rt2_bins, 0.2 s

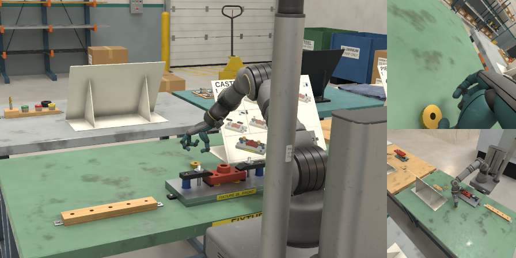R 610 -3 53, 0 0 -100, 71 71 0, 22, tips 13 15 91, 13 63 91, 5 36 62. Base. Camera -764 694 578, 86 -43 -28, -44 -90 2

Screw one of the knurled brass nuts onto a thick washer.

0 128 128 128 128 128 128 179 129 126 131 128 130 131 128 128 132 128 128 128
